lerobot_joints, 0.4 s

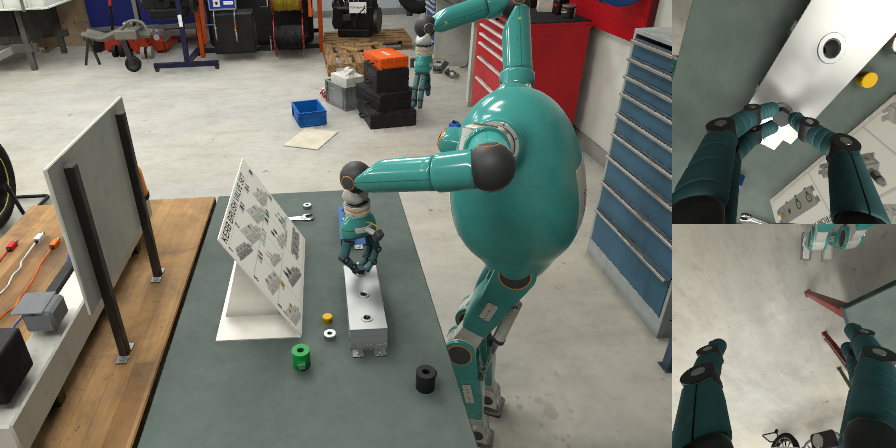R joints 6 140 18 117 -41 76 123, 324 -298 258, 0 0 -100, 0 100 0, 126, tips 0 -75 146, 12 74 147, -12 74 147. L joints 102 126 -107 121 -80 75 69, 255 510 84, -2 -1 -100, 55 84 -2, 10, tips 0 13 145, 12 -14 146, -12 -14 146. Torso joints 477. Base. Camera -147 1553 830, 35 -80 -49, -92 -38 -4
{"right_j1.pos": 5.6, "right_j2.pos": 140.3, "right_j3.pos": 17.7, "right_j4.pos": 117.4, "right_j5.pos": -40.7, "right_j6.pos": 75.8, "right_j7.pos": 122.9, "right_grip.pos": 100, "right_thumb_x.pos": 0.0, "right_thumb_y.pos": -74.9, "right_thumb_z.pos": 145.6, "right_index_x.pos": 11.5, "right_index_y.pos": 73.6, "right_index_z.pos": 146.7, "right_middle_x.pos": -11.5, "right_middle_y.pos": 73.6, "right_middle_z.pos": 146.7, "left_j1.pos": 101.9, "left_j2.pos": 126.3, "left_j3.pos": -106.5, "left_j4.pos": 121.2, "left_j5.pos": -80.5, "left_j6.pos": 75.4, "left_j7.pos": 68.6, "left_grip.pos": 8, "left_thumb_x.pos": 0.0, "left_thumb_y.pos": 13.3, "left_thumb_z.pos": 145.2, "left_index_x.pos": 11.5, "left_index_y.pos": -13.5, "left_index_z.pos": 146.0, "left_middle_x.pos": -11.5, "left_middle_y.pos": -13.5, "left_middle_z.pos": 146.1, "t1.pos": 477.0, "forward.pos": 0.0, "left.pos": 0.0, "turn_left.pos": 0.0}

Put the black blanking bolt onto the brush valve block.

{"right_j1.pos": 5.8, "right_j2.pos": 140.3, "right_j3.pos": 17.7, "right_j4.pos": 117.5, "right_j5.pos": -40.7, "right_j6.pos": 75.9, "right_j7.pos": 123.0, "right_grip.pos": 100, "right_thumb_x.pos": 0.0, "right_thumb_y.pos": -74.9, "right_thumb_z.pos": 145.6, "right_index_x.pos": 11.5, "right_index_y.pos": 73.6, "right_index_z.pos": 146.8, "right_middle_x.pos": -11.5, "right_middle_y.pos": 73.6, "right_middle_z.pos": 146.8, "left_j1.pos": 101.6, "left_j2.pos": 126.2, "left_j3.pos": -106.1, "left_j4.pos": 122.5, "left_j5.pos": -82.1, "left_j6.pos": 75.1, "left_j7.pos": 16.5, "left_grip.pos": 0, "left_thumb_x.pos": 0.0, "left_thumb_y.pos": 4.2, "left_thumb_z.pos": 141.8, "left_index_x.pos": 11.5, "left_index_y.pos": -6.8, "left_index_z.pos": 143.9, "left_middle_x.pos": -11.5, "left_middle_y.pos": -5.8, "left_middle_z.pos": 143.2, "t1.pos": 476.6, "forward.pos": -0.1, "left.pos": 0.1, "turn_left.pos": 0.0}
